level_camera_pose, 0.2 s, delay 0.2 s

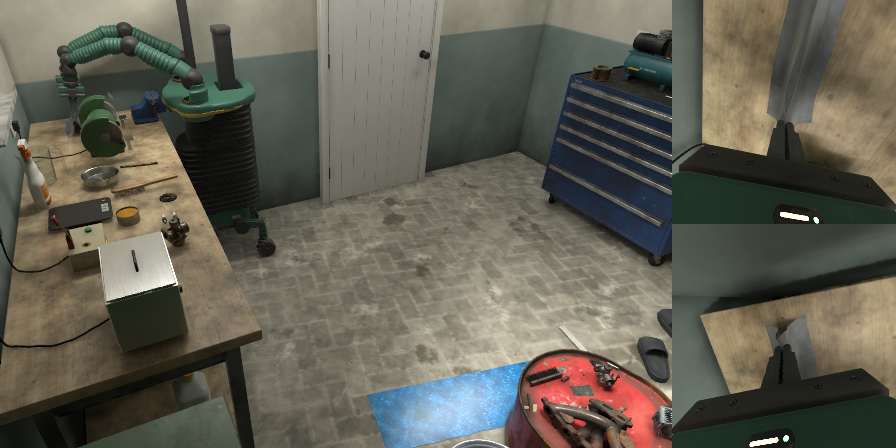R -1406 895 2541, -13 99 -10, 87 16 47, 2. L -1307 895 2364, -8 98 -18, 87 16 47, 2. Base. Camera 1621, 0 55 84, 100 0 0
R149724885487599490587516547002 L173724841492598482587516547002 B500500500

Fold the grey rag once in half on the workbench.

R148713883478596485588526539003 L168713836482595476588526539003
